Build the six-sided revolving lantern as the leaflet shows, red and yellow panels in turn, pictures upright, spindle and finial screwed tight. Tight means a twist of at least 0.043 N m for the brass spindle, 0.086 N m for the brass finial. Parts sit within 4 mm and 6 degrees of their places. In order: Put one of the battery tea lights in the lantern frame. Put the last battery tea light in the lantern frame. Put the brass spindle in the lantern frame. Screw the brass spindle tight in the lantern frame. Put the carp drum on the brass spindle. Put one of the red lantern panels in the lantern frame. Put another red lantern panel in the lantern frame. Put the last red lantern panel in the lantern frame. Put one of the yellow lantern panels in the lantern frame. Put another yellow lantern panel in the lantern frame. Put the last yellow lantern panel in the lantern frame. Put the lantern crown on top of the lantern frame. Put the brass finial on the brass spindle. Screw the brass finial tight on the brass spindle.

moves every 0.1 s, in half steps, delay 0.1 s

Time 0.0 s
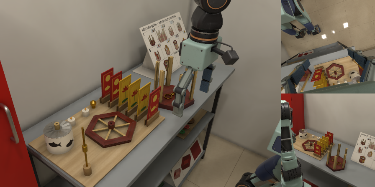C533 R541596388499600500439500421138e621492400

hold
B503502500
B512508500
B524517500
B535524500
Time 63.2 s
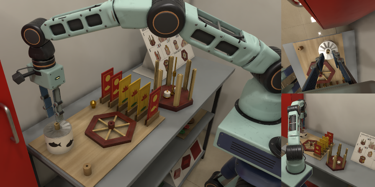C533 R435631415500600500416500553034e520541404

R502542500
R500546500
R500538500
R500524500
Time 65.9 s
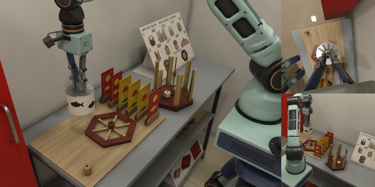C533 R457608432499600500415499553017e539515409

R582470560
R580470559
R581472562
R582472560
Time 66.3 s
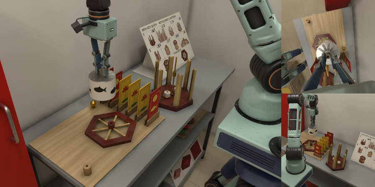C533 R474601445499600500415499553017e552504413

R580470559
R580470559
R582470560498502498500
R582470560
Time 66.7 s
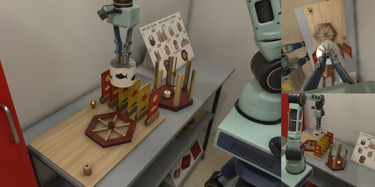C533 R494594460499600500415499553017e568496416

R582472560
R580472559
R582470560
R580470559500500500500
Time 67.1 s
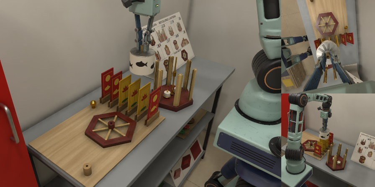C533 R512588473500600500416500554017e578493418

R582472560
R582474560
R580476559
R579482561
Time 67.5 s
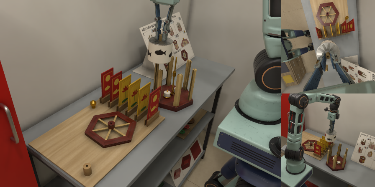C533 R528582485499600500416500554017e584492419

R580500559
R570522554
R541558533
R514586512
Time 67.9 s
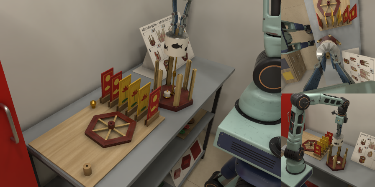C533 R545582497500600499416500554017e585492422

R502590500e468510511
R500574498
R500552498
R500532500
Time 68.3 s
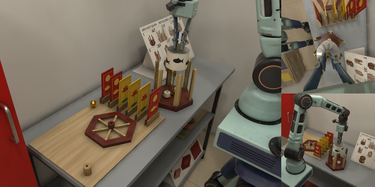C533 R547602499501600499416501554017e578494426

R500514500
hold
hold
R498500500
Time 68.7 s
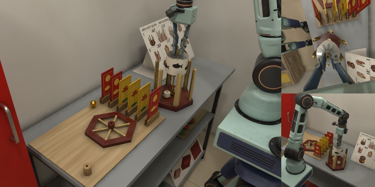C533 R547605499500600500416500554017e577495427

R496504501
R493506503
R495508503502500498500
R500508500
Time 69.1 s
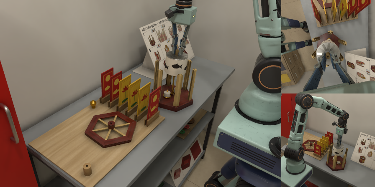C533 R546605499500600500416500554017e576495427

R500508498
R500508500
R500508502
R500506500
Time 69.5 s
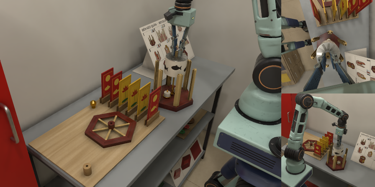C533 R546607499501600501416500554017e576495427

R500506500
R500508500
hold
hold
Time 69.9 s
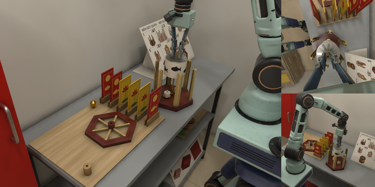C533 R546609499501600501416500554017e575496428

hold
R502520500
R502542500
R500560500
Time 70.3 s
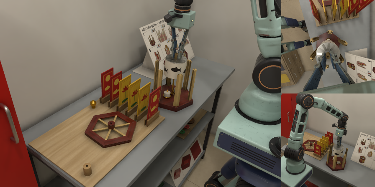C533 R546610499501600501416500554017e574496429

R500564500
R500554500
R500534500
R500516500
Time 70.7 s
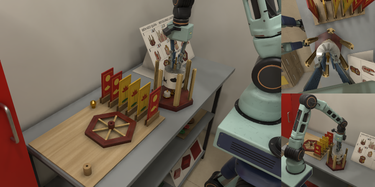C533 R546623499501600500416501554017e568499433

hold
hold
R500500500500500500515
hold
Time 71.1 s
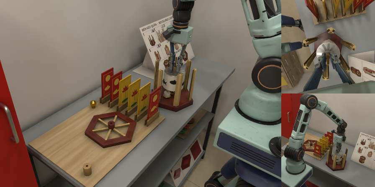C533 R546625499501600500416500554017e568500434

hold
hold
hold
hold
R500480500
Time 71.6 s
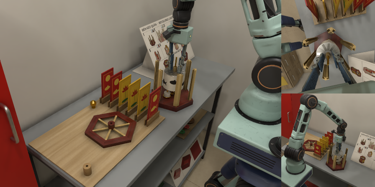C533 R546625499501600500416500554032e568500434

R500456500
R500430500
R497418495500500500503
R484426471498500500503
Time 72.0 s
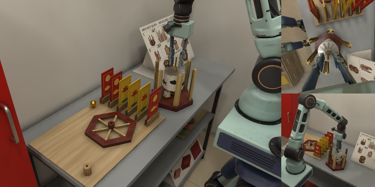C533 R546616499501600501416500554032e572497431

R471446443498502500503
R458476420500502500495
R452500407500502500500
R449514403498504500500
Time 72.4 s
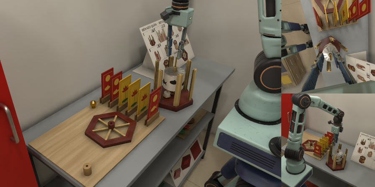C533 R540604488500600501416500554032e581493422

R449518403498504500500
R449520405498504500500
R452520407498504500500
R456522418
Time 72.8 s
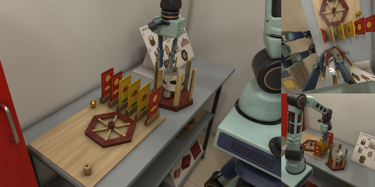C533 R529608467501600501418500557030e584491416

R464522431498502502500
R480526460
R492526485
R498516500
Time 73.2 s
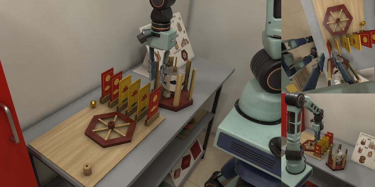C533 R522613452500600500419500558030e582492414

hold
hold
R499494508
R496492514
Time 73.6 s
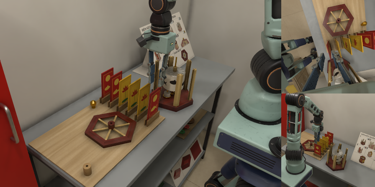C533 R521615452500600500419500558030e580492414

R496498512502502500500
R497508506
hold
R500502502
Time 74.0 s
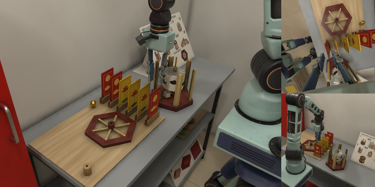C533 R521615454500600501419500559030e579492415

hold
hold
R498518500
R498536500
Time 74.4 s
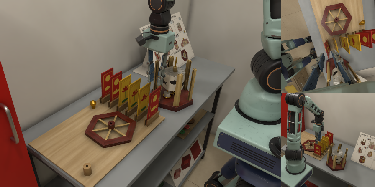C533 R521615455500600501419500559030e579492415

R500550500
R500556500
R500546500
R500528500
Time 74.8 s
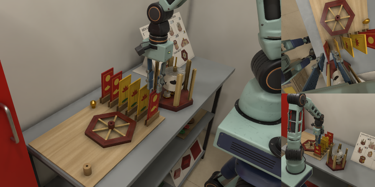C533 R520626455500600500419500559030e571495416

R502512500
R500504500
hold
R500500500500500500470
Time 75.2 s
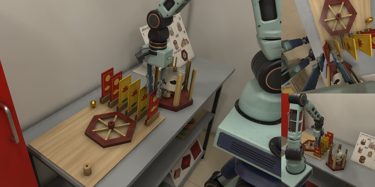C533 R520629455500600500419500559030e569496417

hold
hold
hold
hold
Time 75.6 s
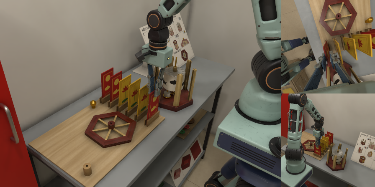C533 R520629454500600500419500559008e569496417

hold
hold
hold
R500482500
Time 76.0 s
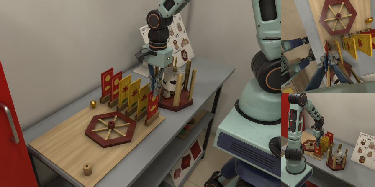C533 R520629455500600500419500559004e569496417

R500460500
R500436500
R502418500498500500500
R507406505
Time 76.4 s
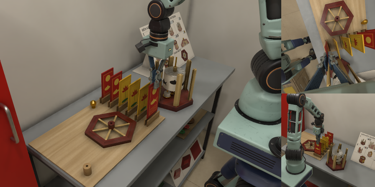C533 R520619455499600501419499559004e575494415

R516400513
R527404521500506500500
R536410528500512500500
R549420538498516498500
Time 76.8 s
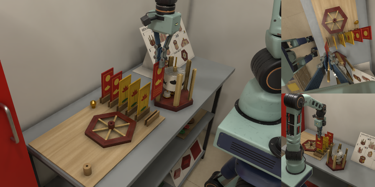C533 R525597458499600501421499561004e590490414

R559430548498518498500
R568444556498520498500
R574458556500522498500
R576470559500520498500
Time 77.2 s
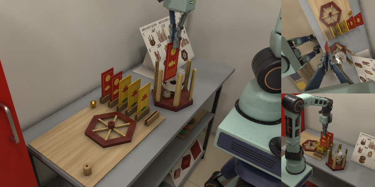C533 R538583469499600500431500572004e602489413

R577478561500518498500
R568492556500514498500
R555506545502508498500
R536518526502504498500
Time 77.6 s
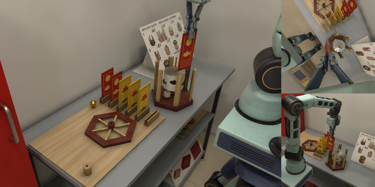C533 R556580482499600500440500580004e606489413

R516520511
R503514505
R500506502500500500500
R500500500
